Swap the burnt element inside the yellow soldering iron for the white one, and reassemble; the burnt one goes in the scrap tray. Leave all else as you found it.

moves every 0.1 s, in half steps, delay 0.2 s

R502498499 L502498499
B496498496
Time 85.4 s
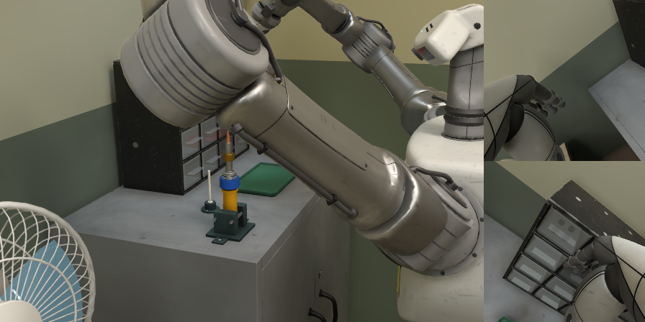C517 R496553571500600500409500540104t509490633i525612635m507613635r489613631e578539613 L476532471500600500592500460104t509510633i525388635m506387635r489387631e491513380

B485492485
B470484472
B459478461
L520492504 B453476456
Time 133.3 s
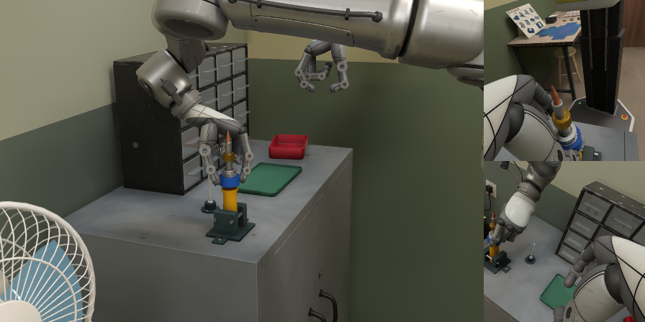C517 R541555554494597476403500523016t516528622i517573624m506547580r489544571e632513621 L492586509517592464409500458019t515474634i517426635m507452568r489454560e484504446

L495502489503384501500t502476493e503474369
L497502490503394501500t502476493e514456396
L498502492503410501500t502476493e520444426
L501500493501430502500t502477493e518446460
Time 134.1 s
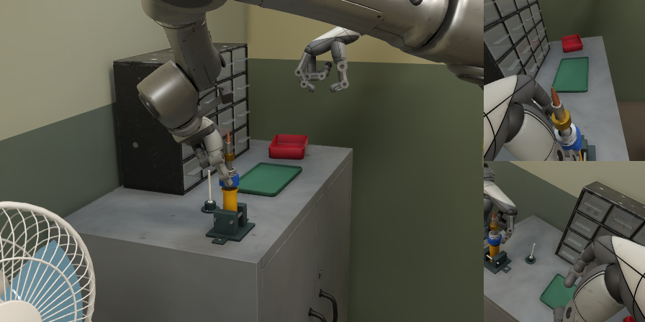C517 R541555554494597476403500523016t516528622i517573624m506547580r489544571e632514621 L491586508540592503508500400019t515473634i517426635m507451567r489454560e488489412

Lt502477493
Lt502477493
Lt501482496i502516496
L502496499t500494499i500506499
L502496499500504500500t500501500i500499500
L503498501500518500500
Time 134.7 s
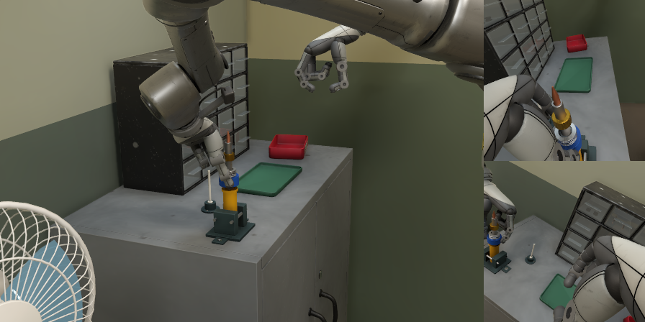C517 R541555554494597476403500523016t516528622i517573624m506547580r489544571e632513621 L491586508540592504509500400019t515473634i517426635m507451567r489454560e488489412

L501498502501536502500t500501500e486544511
L502498504500560500500i501500500
L503498505500580500500t499503500i500498500e477568562
L505500506500596500500i500497500e481560594
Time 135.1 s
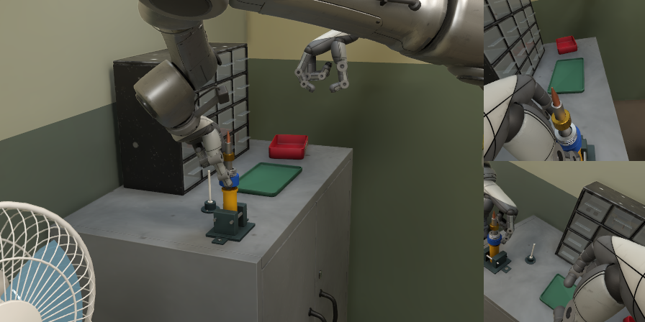C517 R541555554494597477403500523016t516528622i517573624m506547580r489544571e632513621 L491586508539592496489500401022t514475634i516423635m507451567r489454560e485497415

L508498507500608500500e487554620
L512498506500616500500t500502500i500499500m500500501r500501501e497544635
L512498503498616501500t500501500m500501506r500502505e507534634
L512498503498616501500m500502508r500501507e517524627
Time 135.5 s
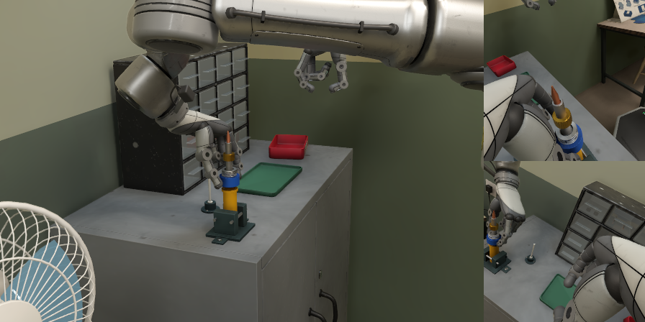C517 R541555554494597477403500523016t516528622i517573624m506547580r489544571e632513621 L491586508526592472425501433026t514478634i517421635m507451567r489454560e482508436

L512498501498618501500m500502508r500500507e524514613
L510498497498616501500m500500506r500501506e524508595
L510498497499616503500m500500504e526484576
L511498495499616503500m500500503r500501503e531450574
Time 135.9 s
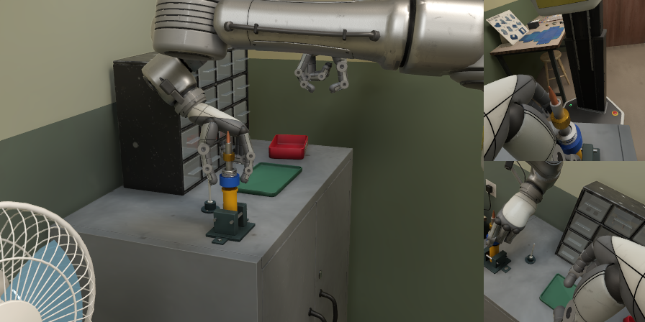C517 R541555554494597477403500523016t516528622i517573624m506547580r489544571e632513621 L492586508500593462400501503026t514479634i517421635m507453575r489455567e485510453

L510496493499616503500e535424563
L506496490499616503500e526436536
L503496488499616503500e512458506
L500500487501616502500e498476483
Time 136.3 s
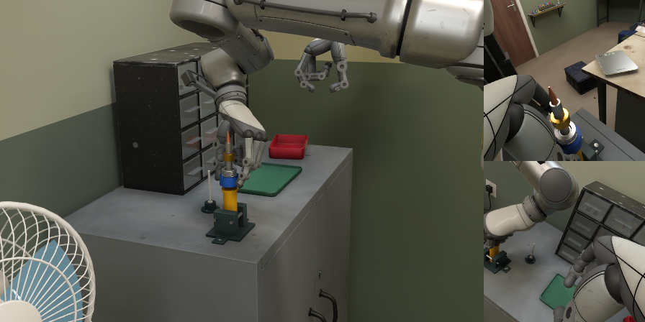C517 R541555554494597476403500523016t516528622i517573624m506547580r489544571e632513621 L492586509468593479445500584026t514479634i517421635m507453580r489456571e492498468

L498500487500614500500e490482465
L499498489500604500500e488482457
L502498490501590502500
L503498492501570502500
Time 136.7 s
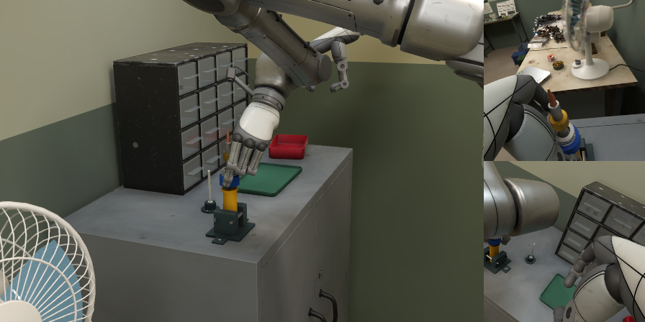C517 R541555554494597476403500523016t516528622i517573624m506547580r489544571e632513621 L492586508463592510527500596026t514479634i517421635m507453580r489456571e490492461

L502500495502550499500
L501500497502526499500
hold
hold
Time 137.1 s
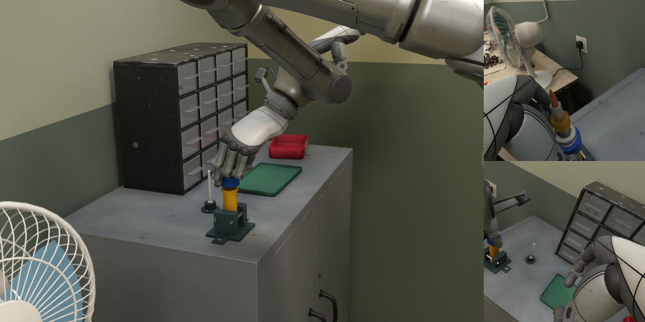C517 R541555554494597476403500523016t516528622i517573624m506547580r489544571e632513621 L492586508472592526567500574026t514479634i517421635m507453580r489456571e488491453

Lt500498500i499501500
L501498497t501495500i500505500
Lt501495500i500505500
L501498497500498500500t501495500i500505500
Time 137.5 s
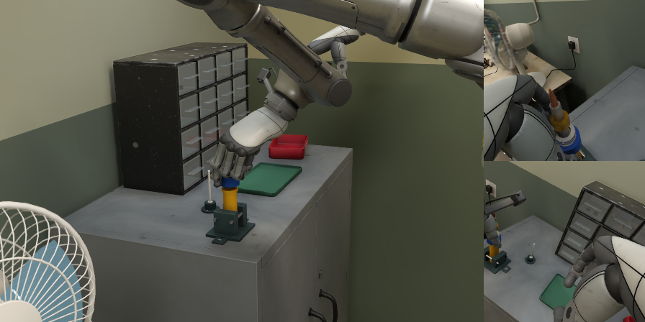C517 R541555554494597476403500523016t516528622i517573624m506547580r489544571e632513621 L492586508472592527568500573025t514478634i516421635m507453580r489456571e488491453

Lt500499500i500501500
L501498497500496500500t501490498i501509498m500500499r500500498
L502498499500482500500t501482495i502518495m500500496r500500497
L503500501500466500500t502476493i503522493r500500497
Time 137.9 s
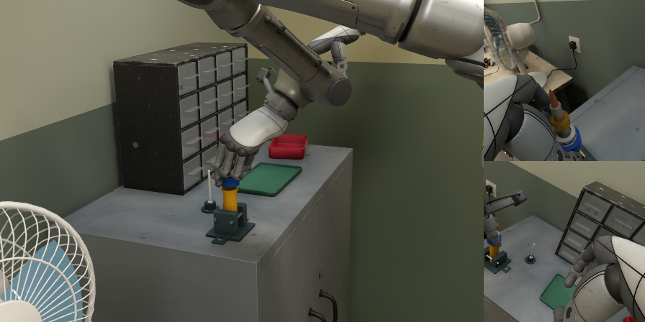C517 R541555554494597476403500523016t516528622i517573624m506547580r489544571e632513621 L492586508472592526567500574021t514475635i516424636m507453580r489456571e488491453

L503502501500442500500t502478493m500500496r500500497
L504502503500422500500t502477493i503523493m500500497r500500497
L503502505498404501500t502477494m500500497r500500497
L503502505498392501500t502477494m500500497r500500497
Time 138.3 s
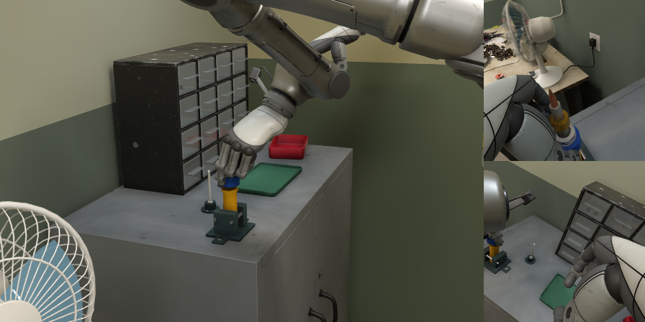C517 R541555554494597477403500523016t516528622i517573624m506547580r489544571e632513621 L492586508465592516539499592018t515473634i517426635m507453575r489456567e490493461

L501502506500386500500t502477494m500500497r500499497e509528538
L498502505499384498500t502477494m500500497r500499497
L495502504499384498500t502477494m500500497r500499497e497528504
L495502503500386500500t502477494m500499497r500499498
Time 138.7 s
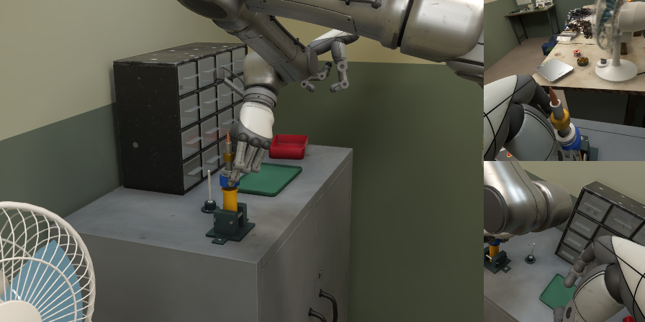C517 R541555554494597477403500523016t516528622i517573624m506547580r489544571e632513620 L492586508464592485461500592018t515473634i516426635m507453571r489456563e492498468

L494502501500386500500t502477494e485522474
L491502500502386499500t502477494m500499499r500498499
L491502500503386501500t501477494e475510439
L492502497501386502500t501477493e471516408
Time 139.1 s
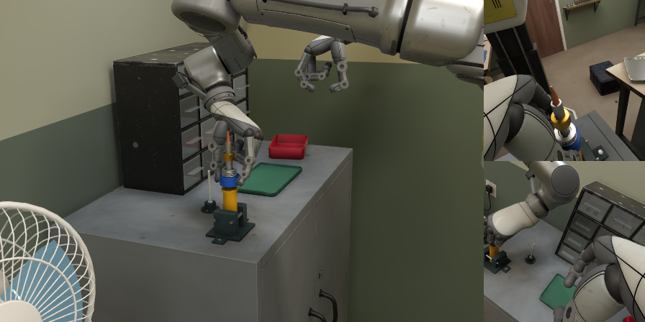C517 R541555554494597476403500523016t516528622i517573624m506547580r489544571e632513621 L492586509489592462405501530018t515474634i516426635m507452568r489455561e489502462

L491502495500384500500t501477493e468530378
L490502494502384499500t501477494i503521494e474532355
L491502491503384501500t501476494e489502354
L493502490503386501500t501476494e503476369
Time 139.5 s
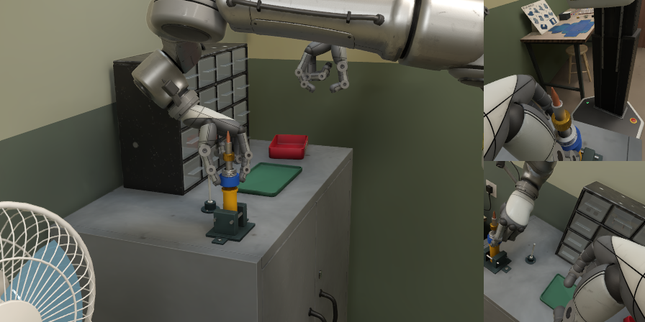C517 R541555554494597476403500523016t516528622i517573624m506547580r489544571e632513621 L492586509521592465415500448019t515474634i516427635m507452568r489453560e483505438

L496502491501396502500t501476493e514456396
L498502492501410502500t501476493e520446426
L499500494503430501500t501476493e519444457
L499496494503450501500t501477493
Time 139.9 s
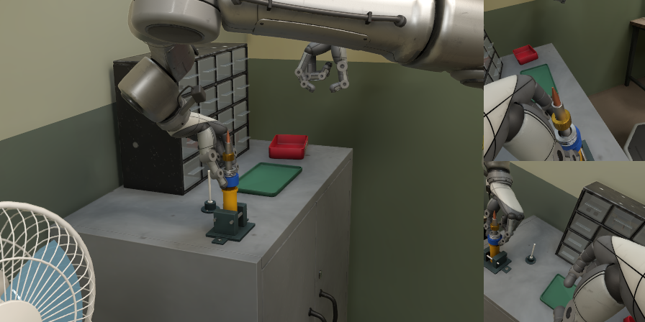C517 R541555554494597476403500523016t516528622i517573624m506547580r489544571e632514621 L491586508539592490478499403019t515474634i516426635m507452568r489453560e485496416

L500494496501472502500t501477493
L501490497t501477493i503522493
L501490497t501477493
L501492497t501477493i504522493
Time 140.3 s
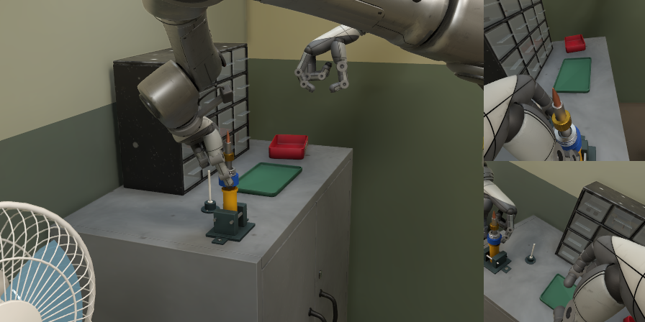C517 R541555554494597476403500523016t516528622i517573624m506547580r489544571e632513621 L491585508540592503509500400019t515474634i516426635m507452568r489453560e488488413

L502494499t500480495i503519495
Lt499487497i502512497m500499499
Lt499490498i501510498
Lt499489498
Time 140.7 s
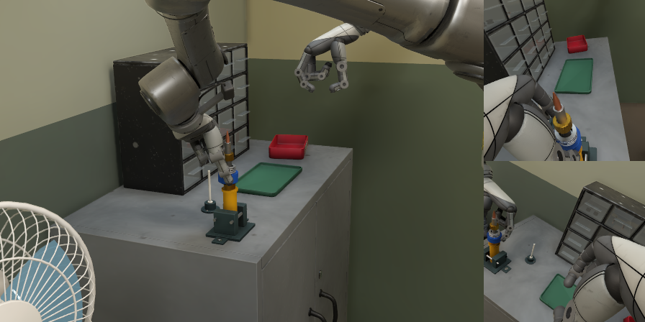C517 R541555554494597476403500523016t516528622i517573624m506547580r489544571e632513621 L491584508540592503509500400019t515473634i516426635m507452568r489453560e488487413

Lt499489498
Lt499489498
L504498498t499489498
Lt499489498
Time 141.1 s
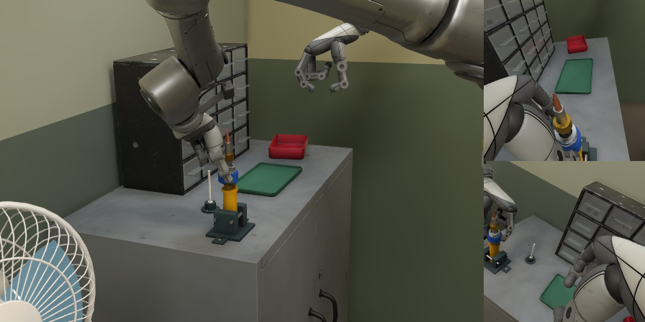C517 R541555554494597477403500523016t516528622i517573624m506547580r489544571e632513621 L491584508539592503509500400020t514474634i516426635m507451567r489453560e488487413

Lt499489498
Lt499489498
Lt499489498
Lt499489498
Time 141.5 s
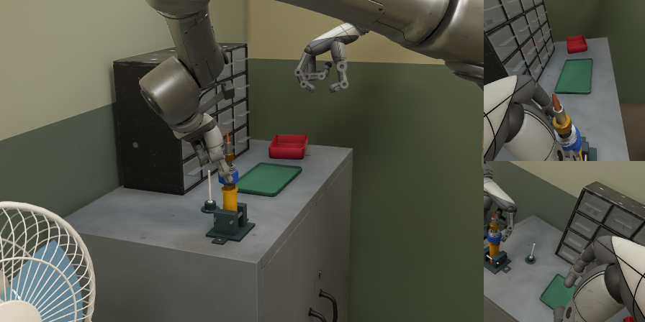C517 R541555554494597477403500523016t516528622i517573624m506547580r489544571e632513621 L491584508539592503509500400020t514474634i516426635m507451567r489453560e488487413

L503496501t499489498
L503492501t499489498
L502490499t499489497
Lt499489497
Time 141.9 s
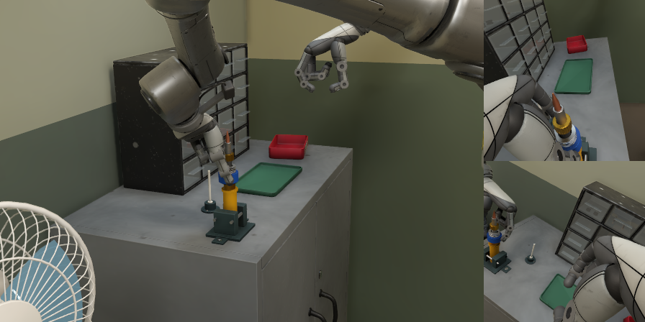C517 R541555554494597477403500523016t516528622i517573624m506547580r489544571e632513621 L491584508539592503509500400020t514474634i516426635m507451567r489453560e488487413

Lt499489498
Lt499489498
Lt499489498
Rt500499500i500501500 L504498498t499489498
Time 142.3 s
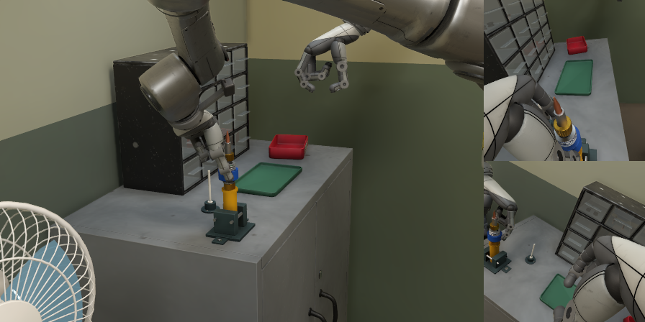C517 R541555554494597477403500523016t516528622i517573624m506547580r489544571e632513621 L491583508539592503509500400020t515474634i516426635m507451567r489453560e488486412

L504490498t499489498
L502478499t499489498
R497500493t500499500 L502468499t499489498
R487504486 L504462498t499489498
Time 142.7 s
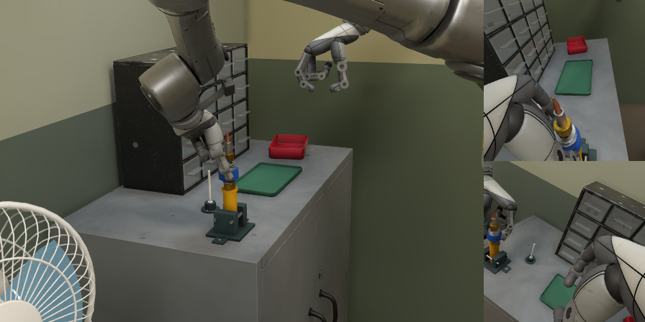C517 R541555554494597476403500523016t516528622i517574624m506547580r489544571e632513621 L491582508539592503509500400020t514474634i516426635m507451567r489453560e489486412

R472510478500502500500 L502448499t499489497
R458514469503504501500 L500434500t499487497i502513497m500500501e513472489
R450516462503506501500 L500420500t499484496i502515496e516466488
R447518459503506501500 L502414499t499482495i502518495e519468484
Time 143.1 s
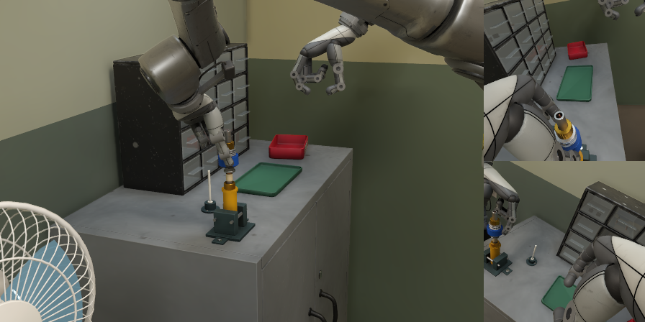C517 R536557551494597476403500524017t516527622i517574624m506547580r489544571e622515619 L491572508539592504509500400020t514474634i516425635m507451567r489453560e491480408

R446520457502506504500 L503410496t500480494i503520494e518472482
R446518457502508504500 L501410497t500477494i504522494e516476483
R447518459504508503500 L483428479500502500500t500477493i504523493e512492474
R447518459504508503500 L462452454500504500500t500477493e507510468
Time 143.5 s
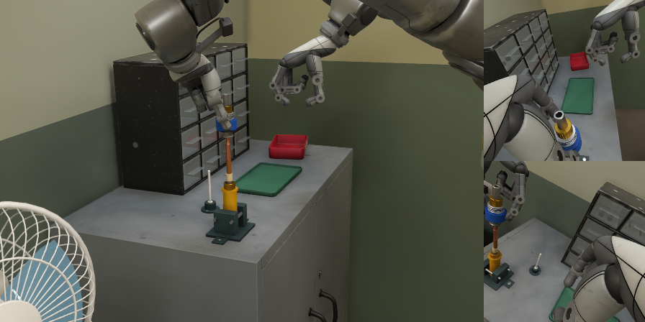C517 R524561542492597478404499528017t516527622i517574624m506547580r489544571e605519613 L491554508539592504509500400019t515474634i517426635m507451568r489453560e496473404

R446518457504508503500 L443478432499506498500t500477494e502524463
R446518457504508503500 L434496423500510500500t500477494e498532468
R445518460502506504500 L432506420500512500500t500477494e495532476
R447518459501506502500 L433508421500510500500t500477493i502522493e494528483
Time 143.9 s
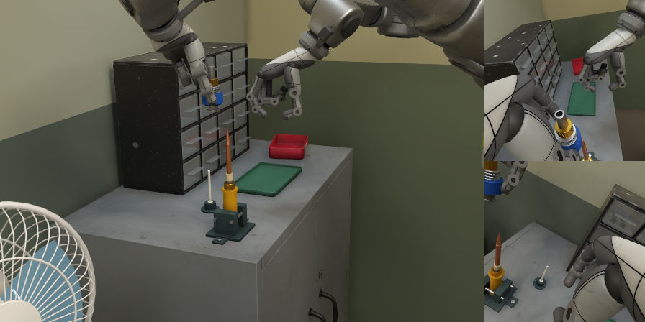C517 R513565535491598480406498533017t516527622i517574624m506547580r489544571e594521607 L483545500539592503507500400019t515473634i518426635m507451568r489453560e498475397

R455518457501504502500 L442506430498508501500t500477493e492524493
R459516453502504504500 L452504443498506501500t500477493e493518499
R467514450 L467502458498504501500t500477493
R474512450 L480502472t500477493
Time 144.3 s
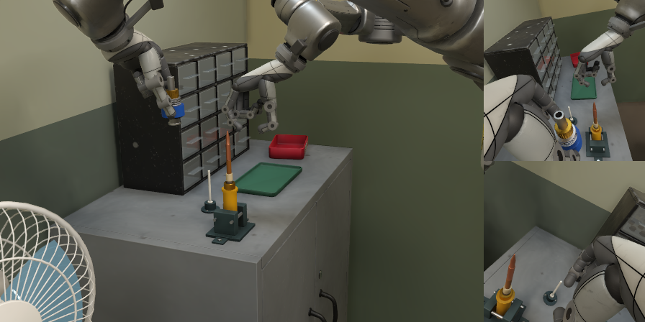C517 R501569525490598482407497537017t516527622i517575624m506547580r489544571e581523597 L469547483539592500499501400019t515473634i517426635m507451568r489453560e498481391

R483508460 L491500486500502500500t500477493
R492504470 Lt500477494
R499502485 Lt500477494
L505496502498500501500t501477494
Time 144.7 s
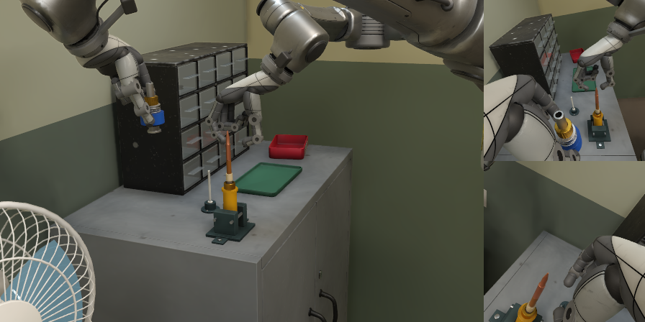C517 R494573514489598483407496538017t516527622i517575624m506547580r489544571e571525587 L462548476540592500497501400019t515473634i517426635m507451568r489453560e498483389

R503498501 Lt501477493
Lt501477493
Lt501477493
Lt501477493
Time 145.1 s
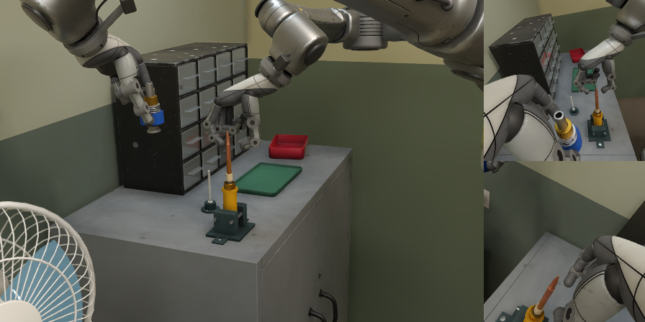C517 R494573513488598483408495538017t516527622i517575624m506547580r489544571e571525586 L463548476539592499497500400019t515473634i517426635m507451568r489453560e498483390

Lt501477493
R505498502 L504496503t501477493
Lt501477494
R504498503 Lt501477494
L504498500t501477493
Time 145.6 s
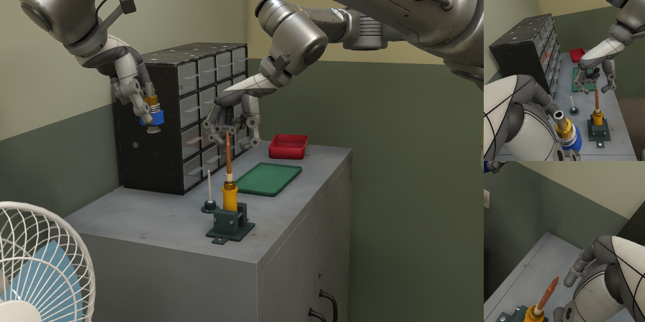C517 R494573513488598483408495538017t516527622i517575624m506547580r489544571e571525587 L463548476539592499497500400019t515473634i517426635m507451568r489453560e497483390

Lt501477493
R502498495t500503500i500497500 Lt501477493
R499498485t501505500i501495500 Lt501477493
R496498478 Lt501477493
R494496478t501505500i501495500 Lt501477494
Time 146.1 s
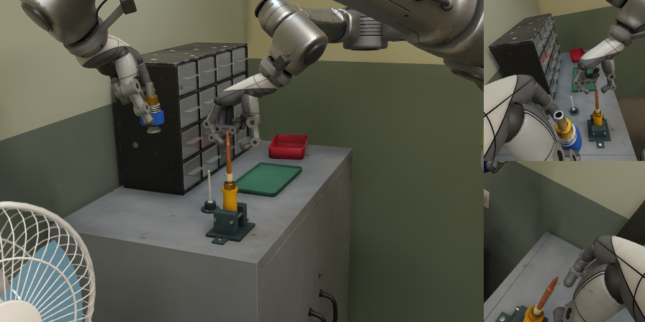C517 R493573512488598483408495538016t516528622i518573624m506547580r489544571e570525585 L463548476539592499497500400019t515473634i517426635m507451568r489453560e497483390

R497498484t501505500i500495500 Lt501477494
Rt501505500i500495500 Lt501477493
Rt501505500i500495500 Lt501477493
Rt501505500i501495500 Lt501477493
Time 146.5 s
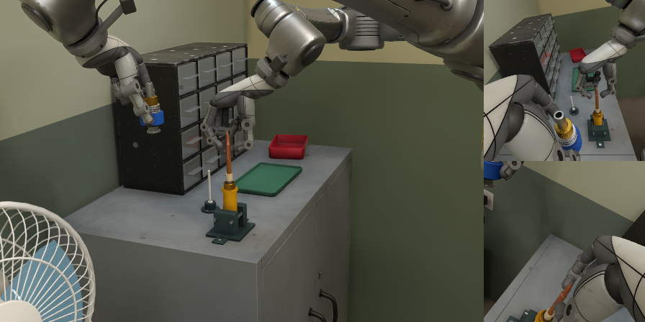C517 R492573508488598483408496538006t517535622i519567624m506547580r489544571e568525583 L463548476539592499497500400019t515473634i517426635m507451568r489453560e497483390

Rt501505500i501495500 Lt501477493
Rt501505500i501494500 Lt501477493
Rt500499500i500494500 Lt501477494
Rt500502499i500497498 Lt501477494
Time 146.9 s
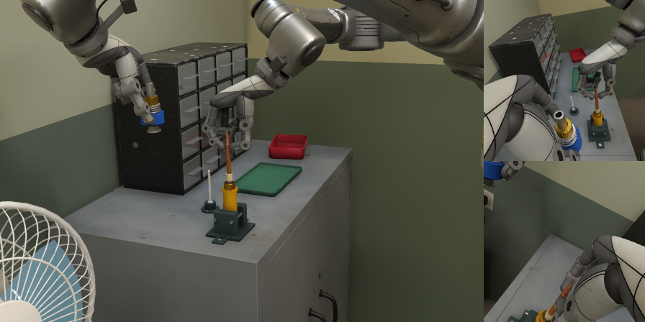C517 R492573509488598483408495538000t518540622i519563624m506546580r489544571e568525583 L463548476539592499497500400019t515473634i517426635m507451568r489453560e497483390

R504494500t501506498i501495496m501501498r500500497 Lt501477494
R504484500t501510496i501494495m501500496 Lt501477493
R503470501t501509497r500500497 Lt501477493
R503452501t501508497i501493497m500500497r500500497 Lt501477493
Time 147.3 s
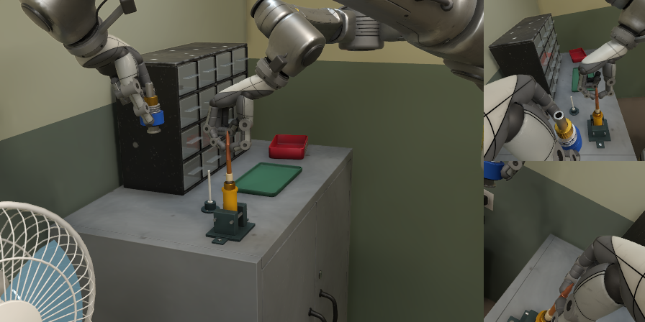C517 R492572508488598483408496538000t518540622i520561624m507547578r489544570e568524583 L463548476539592499497500400019t515473634i517426635m507451568r489453560e497483390

R511446508t500507498m500500497r500500497 Lt501477493
R527458529t500507498m500500497r500500497 Lt501477493
R547478551t500507498m500500497r500501497 Lt501477493
R562502568t500507497m500500497r500501497e557510562 Lt501477494
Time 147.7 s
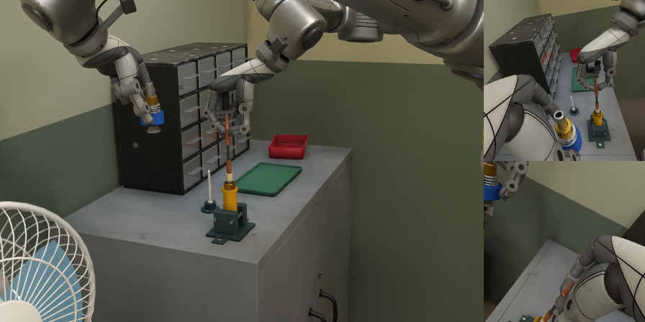C517 R493563510488598483408495538000t518541622i519561624m507547574r489544566e570518586 L463548476539592499497500400019t515473634i517426635m507451568r489453560e497483390

R569520573e567524570 Lt501477494
R569530573t500507497m500500497r500501497 Lt501477493e495500509
R564538569 Lt501477493
R557554562 Lt501477493
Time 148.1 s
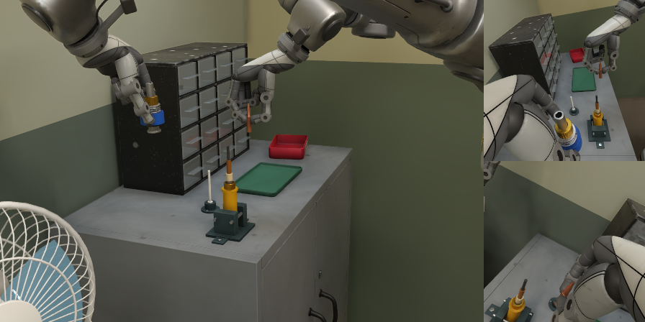C517 R504564522487598483408495538000t518541622i519561624m507547571r489545563e580520596 L463548476539592499497500400019t515473634i517426635m507451568r489453560e498483390

R547574551t500507498m500501499r500501499 Lt501477493
R533586535 Lt501477493
R521594521e530564508 Lt501477494
R511598508e519572498 Lt501477494
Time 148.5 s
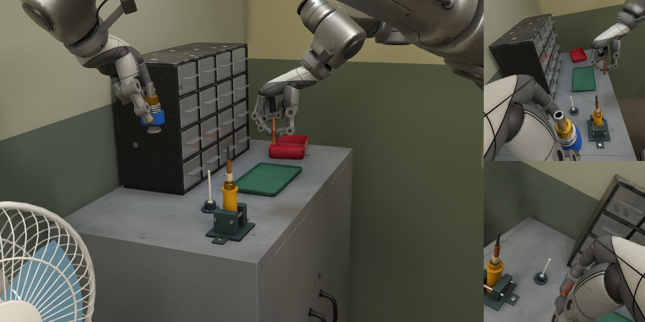C517 R516578537488598483408495538000t518541622i519561624m507548568r489546560e597529608 L463548476539592499497500400019t515473634i517426635m507451568r489453560e497482390

R505594502t500507497m500501499e512566492 Lt501477494
R504580500t500507497e507550492 Lt501477493
R503560501t500507497 Lt501477493
R503542501t500507498 Lt501477493
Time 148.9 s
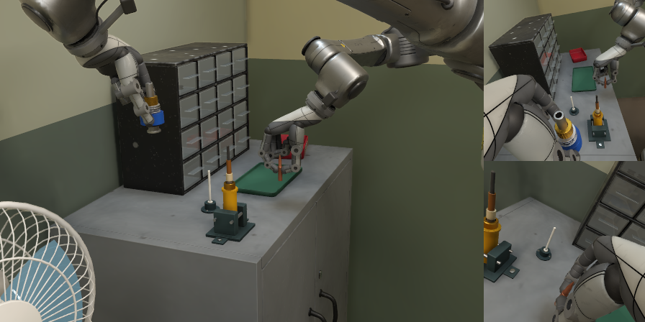C517 R518599538488598482407496538000t518541622i519561624m507549568r489546560e600542607 L463548476539592499497500400019t515473634i517426635m507451568r489453560e497482390

R504528500t500507498 Lt501477493
R504520500t500507498 Lt501477493
R502514499t500507497 Lt501477493
Rt500507497 Lt501477494
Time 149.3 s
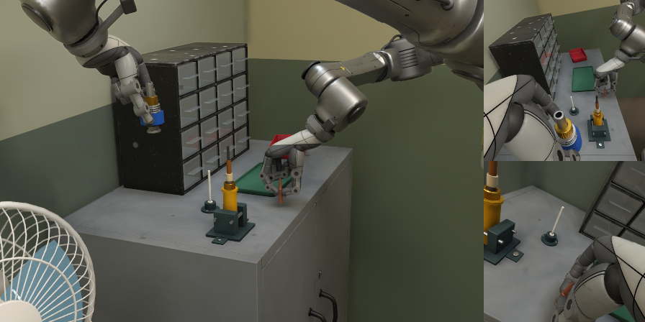C517 R518607538488598483407496538000t518541622i519561624m507549567r489546560e601546607 L463548476539592499497500400019t515473634i517426635m507451568r489453560e498482390

Rt500507497 Lt501477494
Rt500507498 Lt501477494
Rt500507498 Lt501477493
Rt500504499i501495498 Lt502477493
